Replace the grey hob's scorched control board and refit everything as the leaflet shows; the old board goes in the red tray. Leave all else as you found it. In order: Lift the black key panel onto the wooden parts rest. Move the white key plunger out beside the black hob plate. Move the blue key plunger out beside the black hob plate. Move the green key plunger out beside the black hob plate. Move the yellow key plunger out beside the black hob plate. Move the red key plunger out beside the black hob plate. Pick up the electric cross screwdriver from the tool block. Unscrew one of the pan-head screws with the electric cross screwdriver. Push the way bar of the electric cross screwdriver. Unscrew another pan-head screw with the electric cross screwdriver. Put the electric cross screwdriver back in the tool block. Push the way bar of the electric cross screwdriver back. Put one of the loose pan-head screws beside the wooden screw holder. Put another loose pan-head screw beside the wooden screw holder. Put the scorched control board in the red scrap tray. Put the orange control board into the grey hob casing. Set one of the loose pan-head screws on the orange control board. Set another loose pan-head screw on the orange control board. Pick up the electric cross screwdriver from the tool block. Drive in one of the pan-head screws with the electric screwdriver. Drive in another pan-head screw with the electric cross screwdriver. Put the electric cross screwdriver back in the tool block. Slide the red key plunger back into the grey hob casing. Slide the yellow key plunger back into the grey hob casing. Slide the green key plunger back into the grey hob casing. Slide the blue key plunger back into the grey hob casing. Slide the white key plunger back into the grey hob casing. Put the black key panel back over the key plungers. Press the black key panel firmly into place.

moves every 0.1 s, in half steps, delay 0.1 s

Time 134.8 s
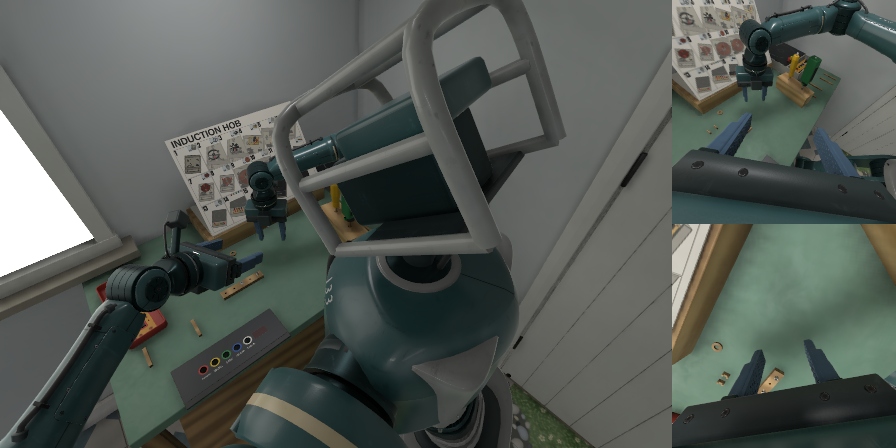C543 R448673420501600500600499497055e521602439 L448619361537550579591500458086e413607245

R459528412500488500500
R466524429498490500500
R477516454498494502500
R489508476
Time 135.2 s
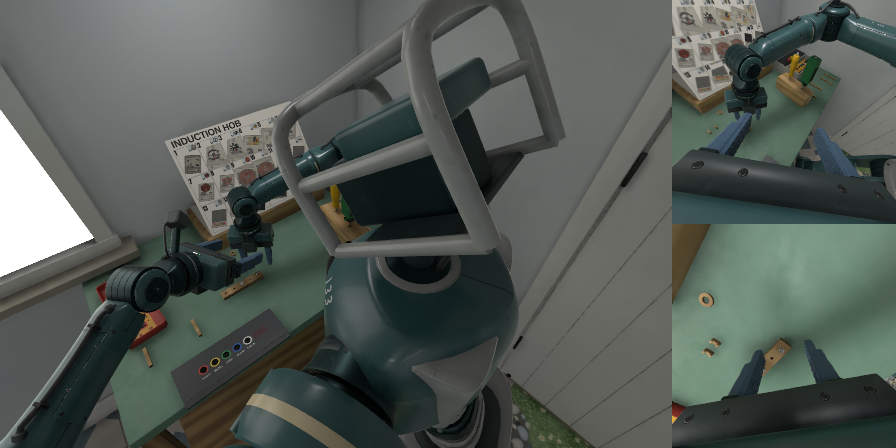C543 R440679403501600500600499505055e507606433 L448619361537549579591500458086e413607245

hold
hold
hold
R498514500500500500462
R496528499
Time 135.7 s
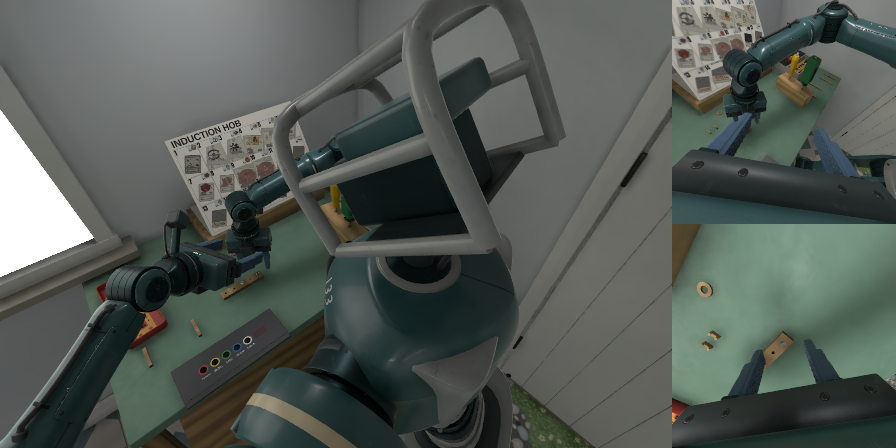C543 R439680401500600500600500505055e505606432 L448619361537549579591500458086e413607245

R498532498
R500528500
R500516500e495502497
hold
